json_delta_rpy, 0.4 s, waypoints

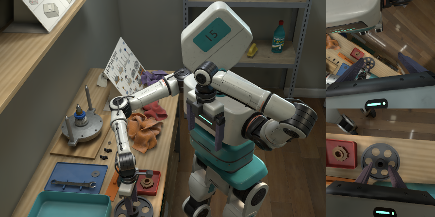R 489 -50 57, 0 0 -100, 75 66 0, 58. L 271 139 447, 0 0 -100, 0 100 0, 128. Base. Camera 951 866 1330, -46 -65 -61, -80 60 -4

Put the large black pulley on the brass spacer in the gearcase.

{"right": {"position": {"x": -0.9, "y": -0.9, "z": -32.8}}, "left": {"position": {"x": 0.1, "y": 0.0, "z": 0.1}}}
